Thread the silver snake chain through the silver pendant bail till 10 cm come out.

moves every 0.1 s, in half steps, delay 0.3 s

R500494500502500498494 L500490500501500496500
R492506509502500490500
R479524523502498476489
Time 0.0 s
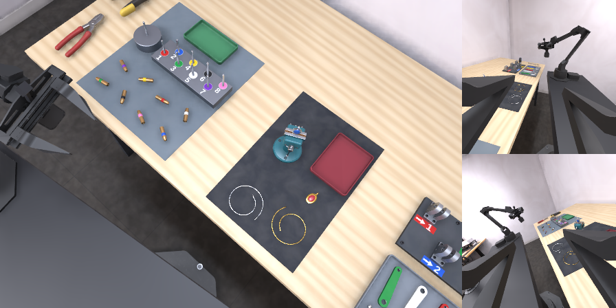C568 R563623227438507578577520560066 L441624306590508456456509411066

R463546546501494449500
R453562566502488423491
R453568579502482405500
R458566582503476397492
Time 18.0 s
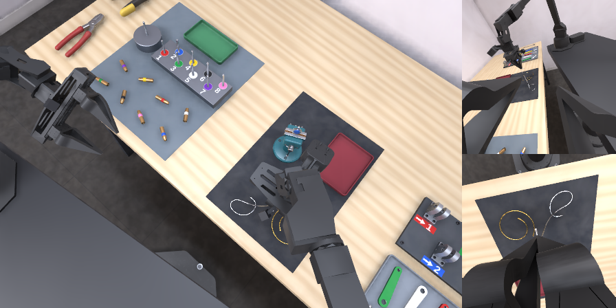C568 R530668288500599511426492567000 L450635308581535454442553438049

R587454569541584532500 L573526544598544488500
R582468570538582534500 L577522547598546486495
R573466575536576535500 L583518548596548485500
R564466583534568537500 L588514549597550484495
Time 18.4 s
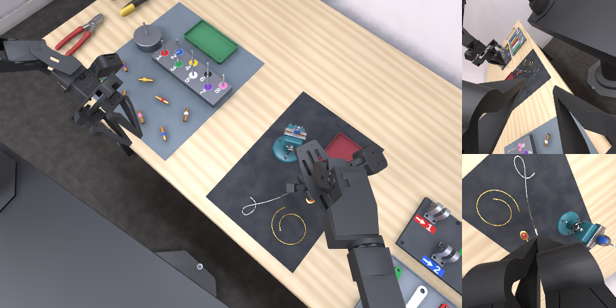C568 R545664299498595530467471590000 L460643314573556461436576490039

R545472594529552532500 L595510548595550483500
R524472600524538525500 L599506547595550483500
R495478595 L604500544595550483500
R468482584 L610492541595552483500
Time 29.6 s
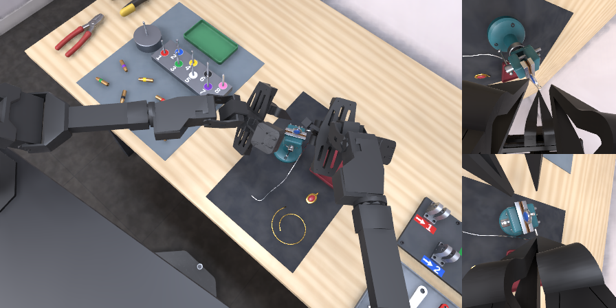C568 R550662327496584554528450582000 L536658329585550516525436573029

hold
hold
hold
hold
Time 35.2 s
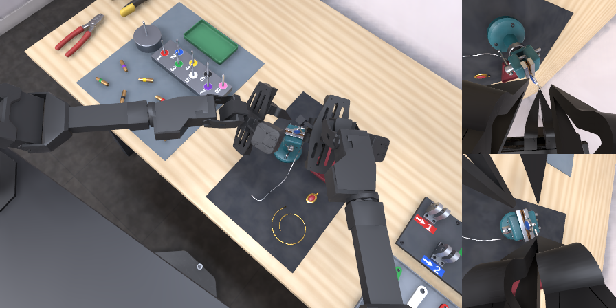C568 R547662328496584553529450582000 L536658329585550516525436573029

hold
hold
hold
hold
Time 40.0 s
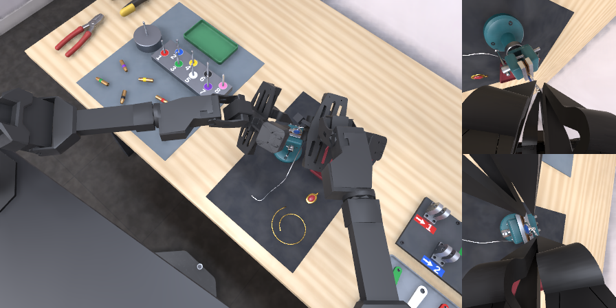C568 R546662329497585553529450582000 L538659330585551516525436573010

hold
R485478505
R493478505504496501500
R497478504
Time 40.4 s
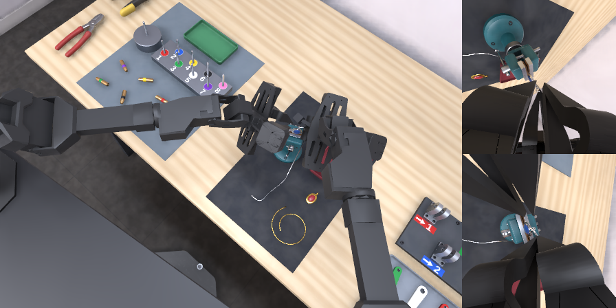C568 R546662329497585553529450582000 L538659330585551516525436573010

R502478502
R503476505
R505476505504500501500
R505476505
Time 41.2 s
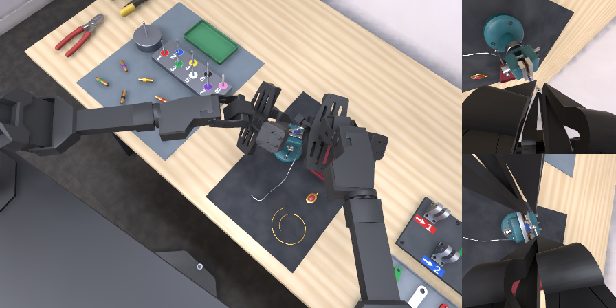C568 R546662329496585552528451583000 L538659330585551516525436573010

hold
hold
hold
hold
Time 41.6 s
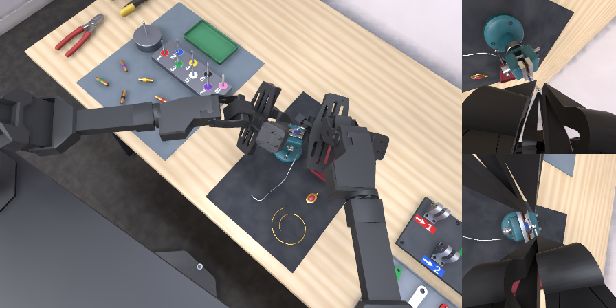C568 R547662329496585552528451583000 L538659330585551516525436573010

hold
hold
hold
hold
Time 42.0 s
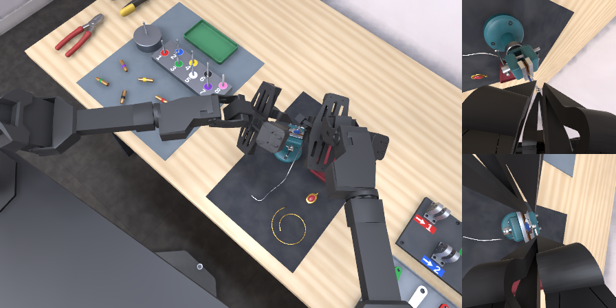C568 R547662329496585552528451583000 L538659330585551516525436573010

hold
hold
hold
hold
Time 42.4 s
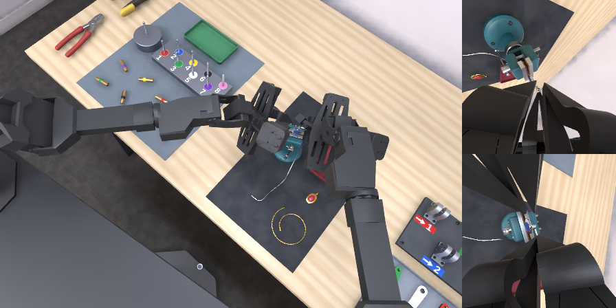C568 R547662329496585552528451583000 L538659330585551516525436573010

hold
hold
hold
hold
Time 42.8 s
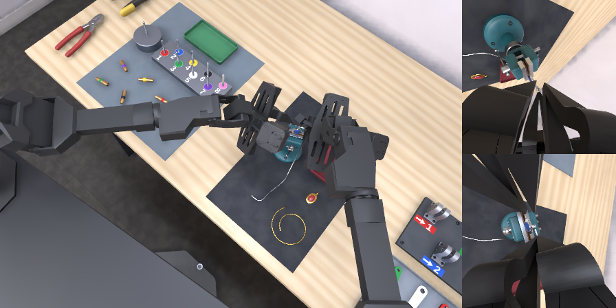C568 R547662329496585552528451583000 L538659330585551516525436573010

hold
hold
hold
hold
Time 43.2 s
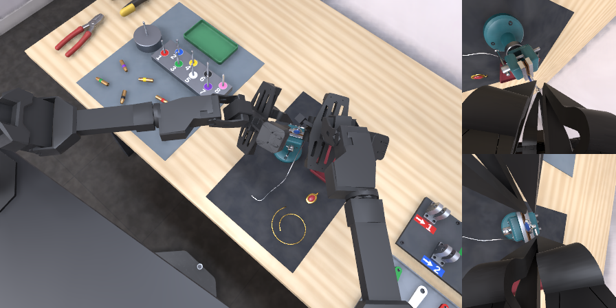C568 R547662329496585552528451583000 L538659330585551516525436573010

hold
hold
hold
hold
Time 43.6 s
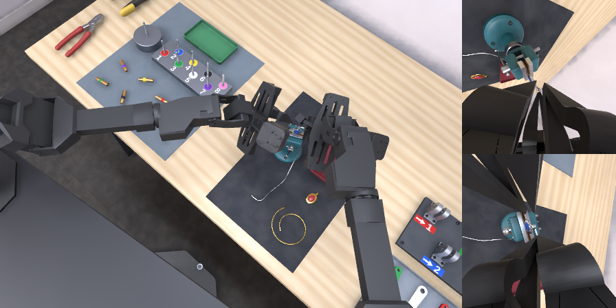C568 R547662329496585552528451583000 L538659330585551516525436573010

hold
hold
hold
hold
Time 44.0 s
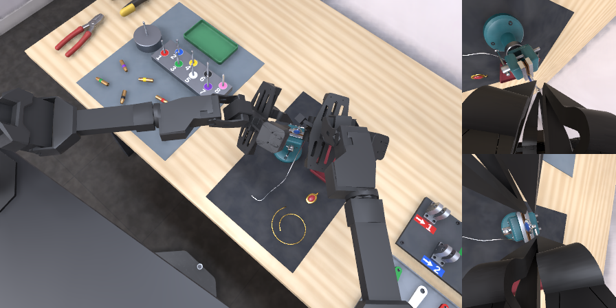C568 R547661329496585552528451583000 L538659330585551516525436573010

R499478506
R495478505504498501500
R493480505
R491480504
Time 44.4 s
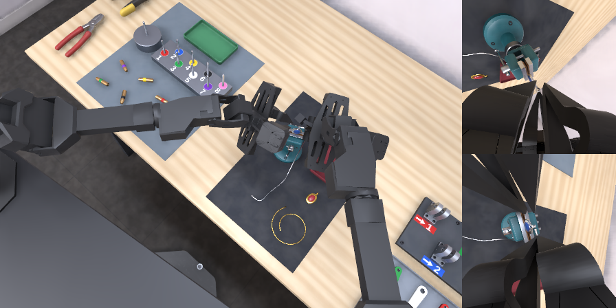C568 R547661329496585552528451583000 L538659330585551516525436573010

R491478506
R491478506
hold
hold
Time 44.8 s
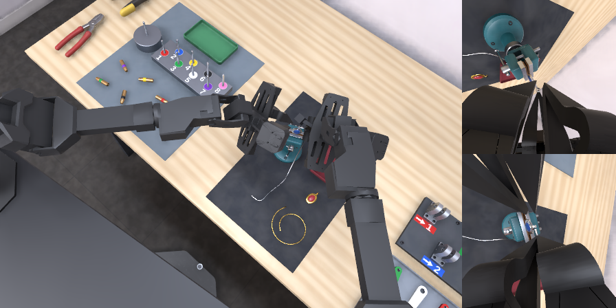C568 R546662329495586551528452583000 L538659330585551516525436573010

hold
R497480507
hold
hold
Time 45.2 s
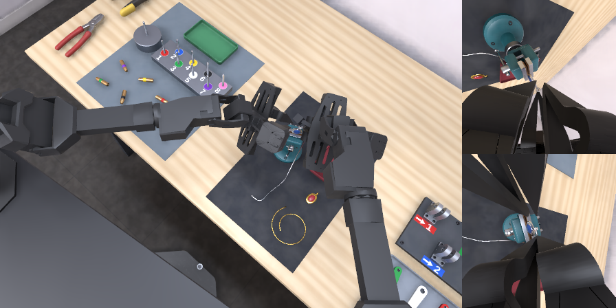C568 R546662329495586551528452583000 L538659330585551516525436573010

R497478507
hold
hold
hold
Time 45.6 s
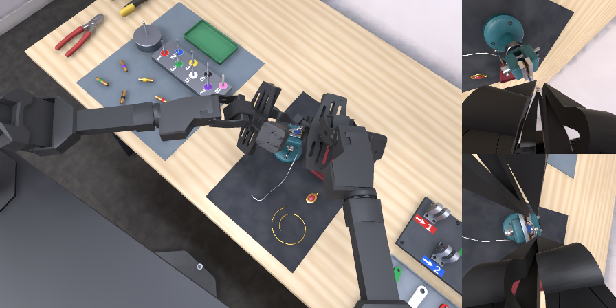C568 R546662329495586551528452583000 L538659330585551516525436573010

hold
hold
hold
hold
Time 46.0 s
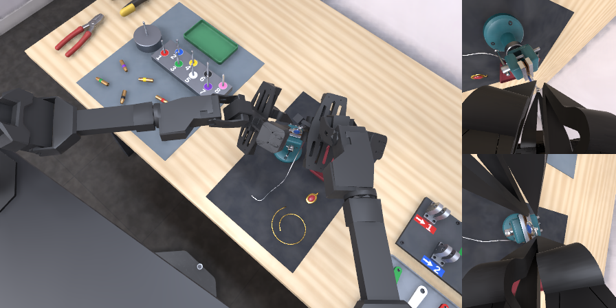C568 R546662329495586551528452583000 L538659330585551516525436573010

hold
hold
hold
hold
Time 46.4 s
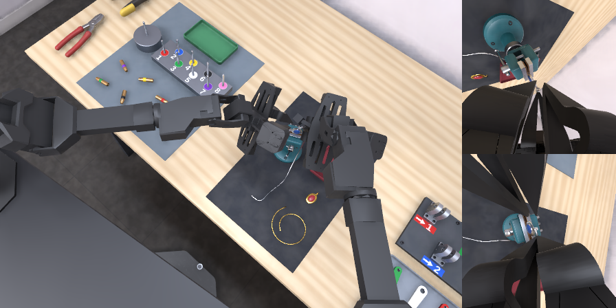C568 R546662329495586551528452583000 L538659330585551516525436573010

hold
hold
hold
hold
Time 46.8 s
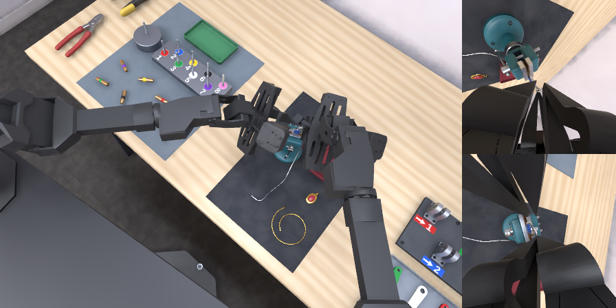C568 R546662329495586551528452583000 L538659330585551516525436573010

hold
hold
hold
hold
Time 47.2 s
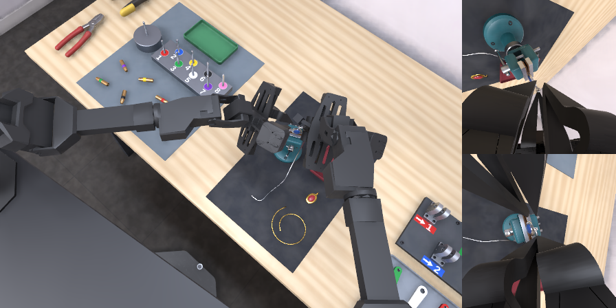C568 R546662329495586551528452583000 L538659330585551516525436573010

hold
hold
hold
hold
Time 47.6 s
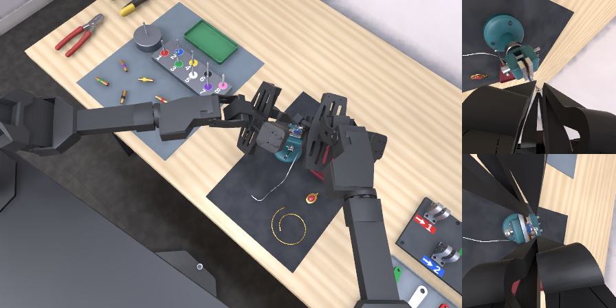C568 R546662329495586551528452583000 L538659330585551516525436573010

hold
hold
hold
hold
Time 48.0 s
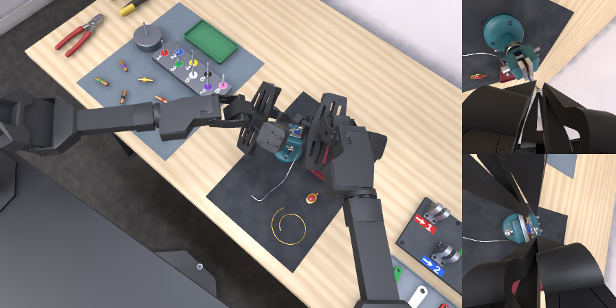C568 R546662329495586551528452583000 L538659330585551516525436573010

hold
hold
hold
hold
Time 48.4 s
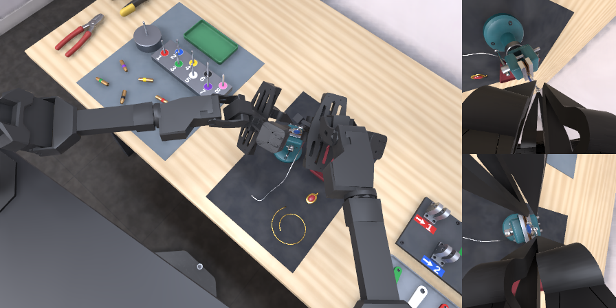C568 R546662329495586551528452583000 L538659330585551516525436573010

hold
hold
hold
hold
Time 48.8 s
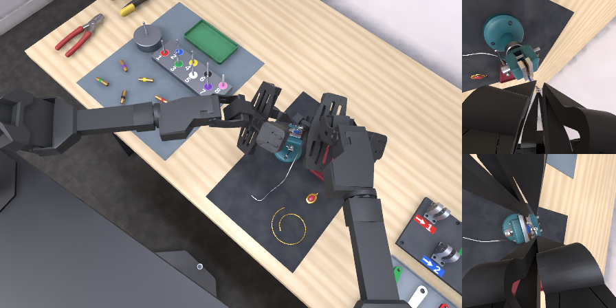C568 R546662329495586551528452583000 L538659330585551516525436573010

hold
hold
hold
hold
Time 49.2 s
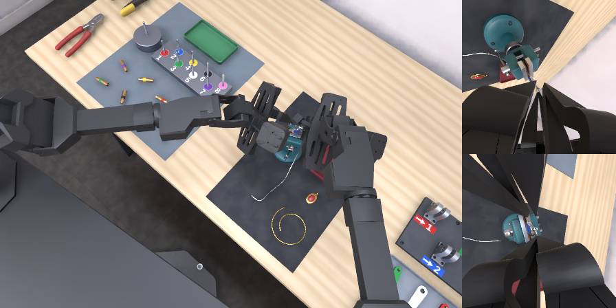C568 R546662329495586551528452583000 L538659330585551516525436573010

hold
hold
hold
hold
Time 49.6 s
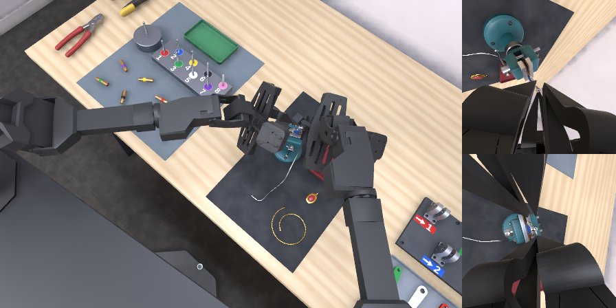C568 R546662329495586551528452583000 L538659330585551516525436573010

hold
hold
hold
hold
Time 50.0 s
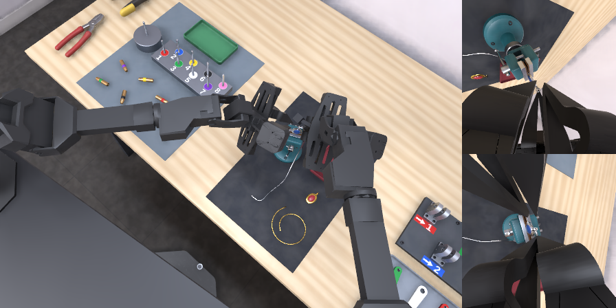C568 R546662329495586551528452583000 L538659330585551516525436573010

hold
hold
hold
hold
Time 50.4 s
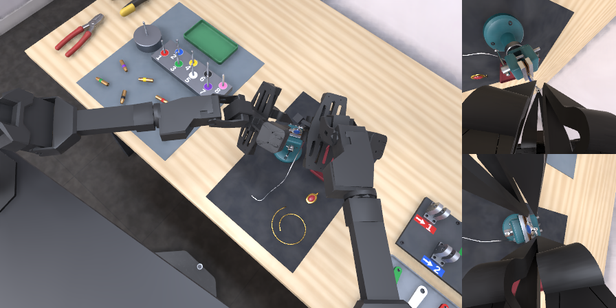C568 R546662329495586551528452583000 L538659330585551516525436573010

hold
hold
R495478507 L506470499
R493476507506498499500 L509470498
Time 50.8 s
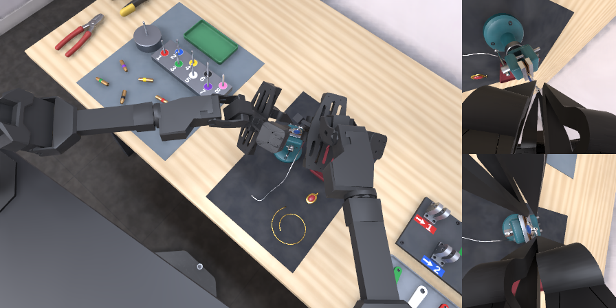C568 R546662329495586551528452583000 L538659330585551516525436573010

R488476508 L511470496
R486474510 L511472496
R488474510508498500500 L511472494
R490474510
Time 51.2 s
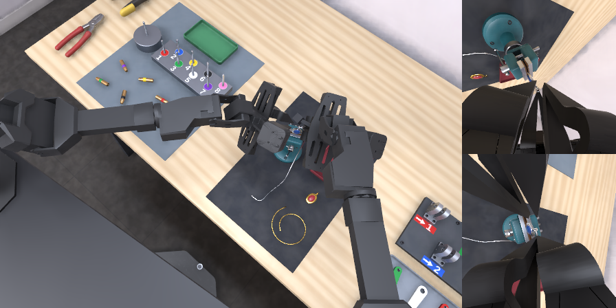C568 R545662329495586551528452583000 L538659330585551516525436573010

hold
hold
hold
hold
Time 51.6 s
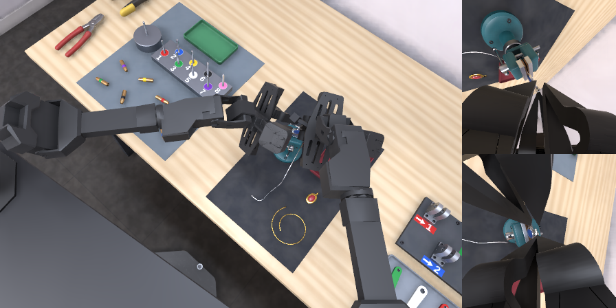C568 R544661329495585552527451583000 L539659329584551516525436573010

hold
hold
hold
hold
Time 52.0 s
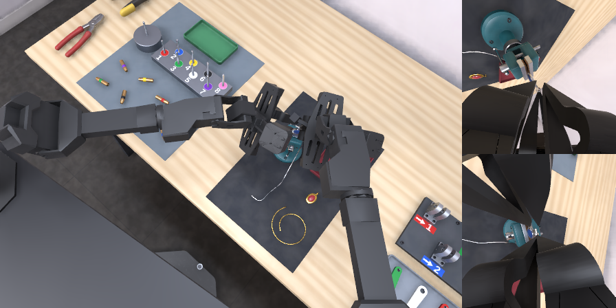C568 R544661329495585552527451583000 L539659329585551516525436573010

hold
hold
hold
hold
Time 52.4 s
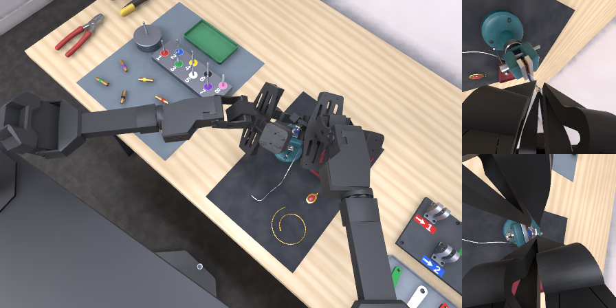C568 R544661329495585552527451583000 L539659329585551516525436573010

hold
hold
hold
hold
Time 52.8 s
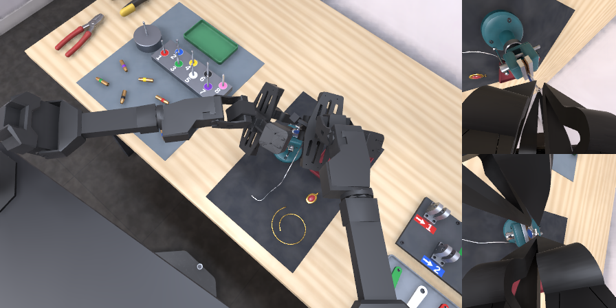C568 R544661329495585552527451583000 L539659329585551516525436573010

hold
hold
hold
hold
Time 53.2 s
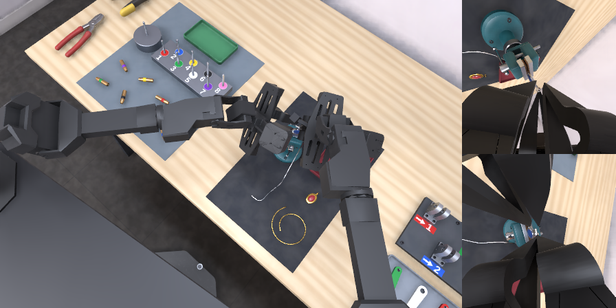C568 R544661329495585552527451583000 L539659329585551516525436573010

hold
hold
hold
hold
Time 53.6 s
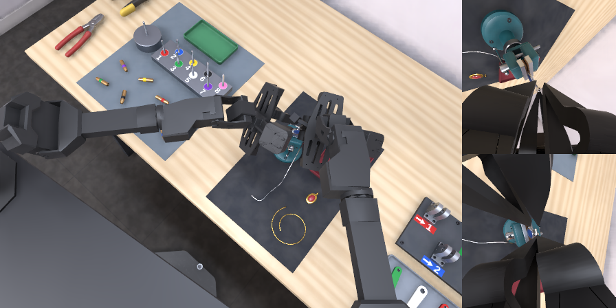C568 R544661329495585552527451583000 L539659329585551516525436573010

hold
hold
hold
hold
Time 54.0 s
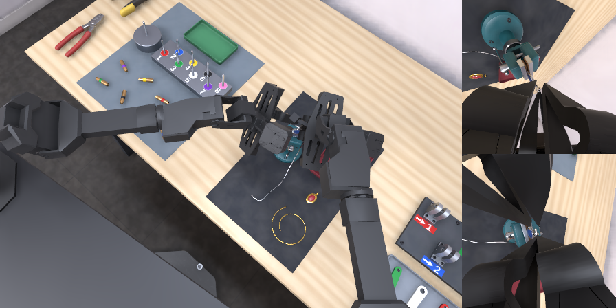C568 R544661329495585552527451583000 L539659329585551516525436573010

hold
hold
hold
hold
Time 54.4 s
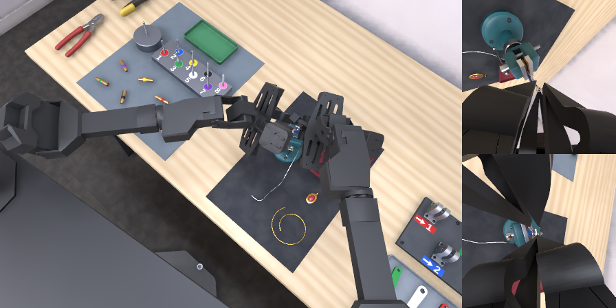C568 R544661329495585552527451583000 L539659329585551516525436573010

hold
hold
hold
hold
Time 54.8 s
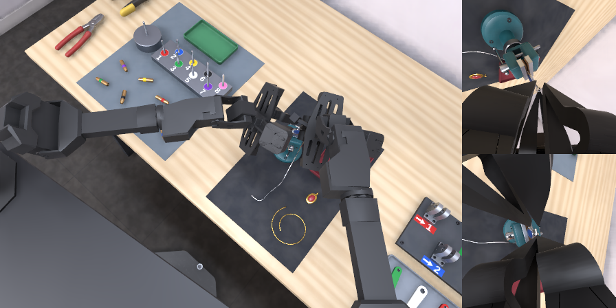C568 R544661329495585552527451583000 L539659329585551516525436573010

hold
hold
hold
hold
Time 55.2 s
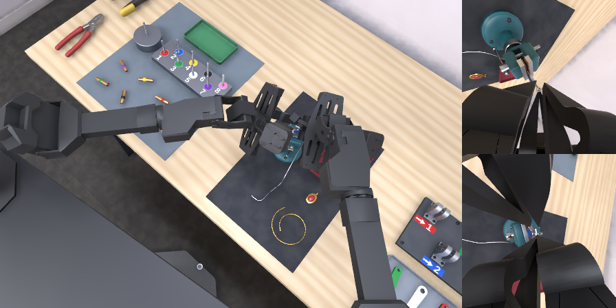C568 R544661329495585552527451583000 L539659329585551516525436573010

hold
hold
hold
hold
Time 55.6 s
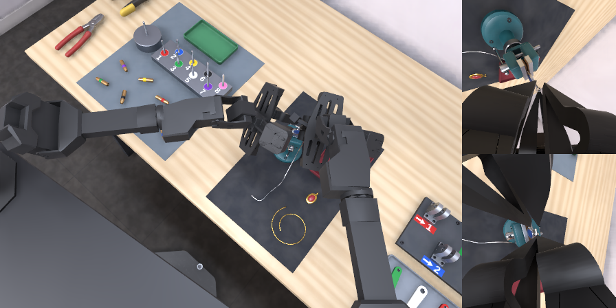C568 R544661329495585552527451583000 L539659329585551516525436573010

hold
hold
hold
hold
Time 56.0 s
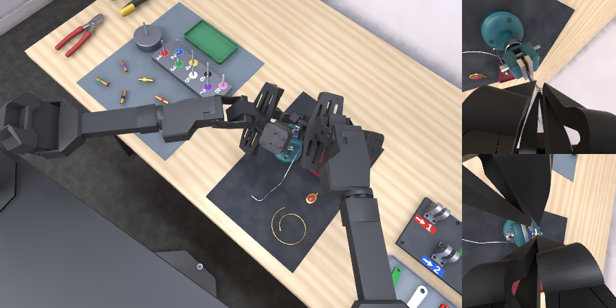C568 R544661329495585552527451583000 L539659329585551516525436573010

hold
hold
hold
hold
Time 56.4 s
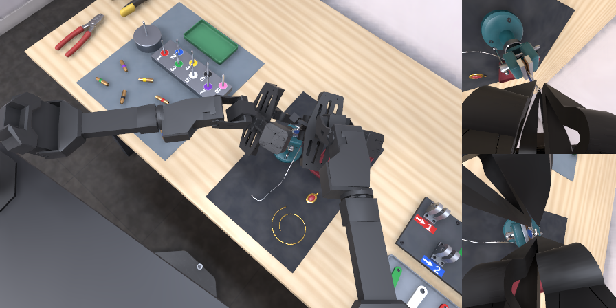C568 R544661329495585552527451583000 L539659329585551516525436573010

hold
hold
hold
hold
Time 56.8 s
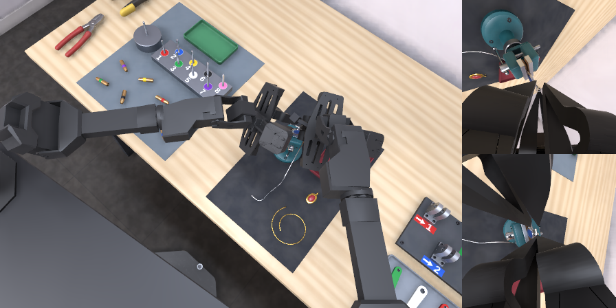C568 R544661329495585552527451583000 L539659329585551516525436573010

hold
hold
hold
hold
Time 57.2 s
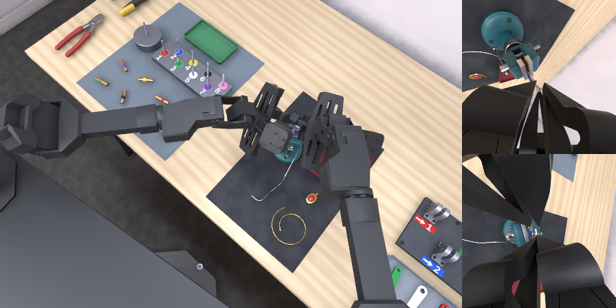C568 R544661329495585552527451583000 L539659329585551516525436573010

hold
hold
L509468498
L511468496
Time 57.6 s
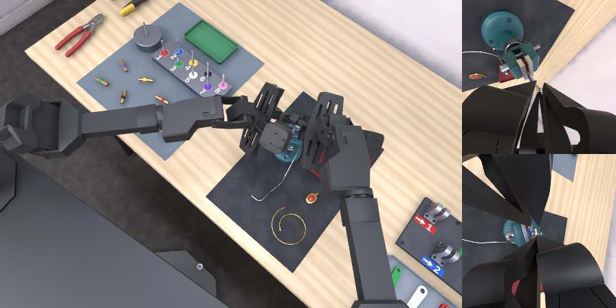C568 R544661329495585552527451583000 L539659329585551516525436573010

L513468496501500492500
L513466494
hold
hold
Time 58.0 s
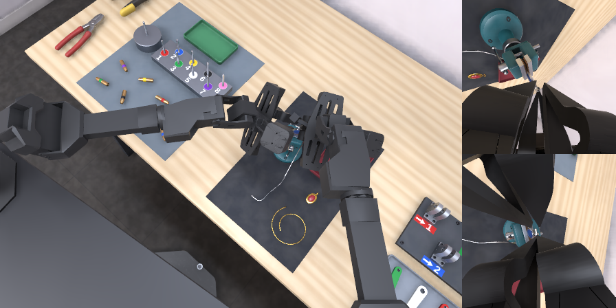C568 R544661329495585552527451583000 L540659329584551516525436573010

hold
L504470499
hold
hold
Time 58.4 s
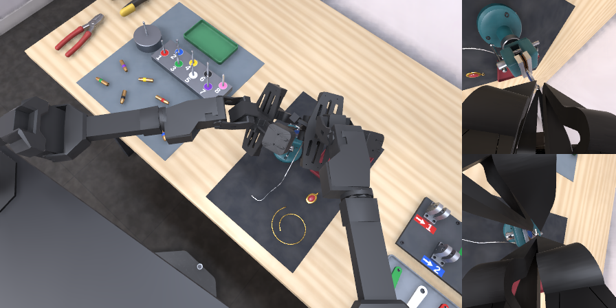C568 R544661329495585552527451583000 L541658329585550516524436573010

hold
hold
hold
hold
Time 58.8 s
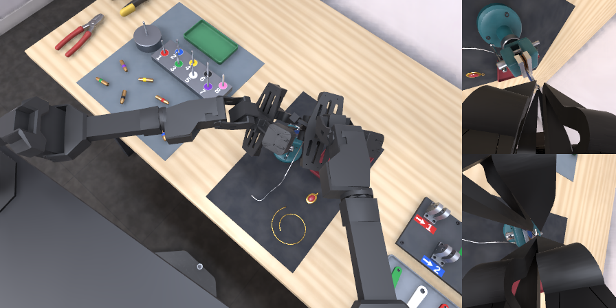C568 R544661329495585552527451583000 L541658329585550516524436573010

hold
hold
hold
hold
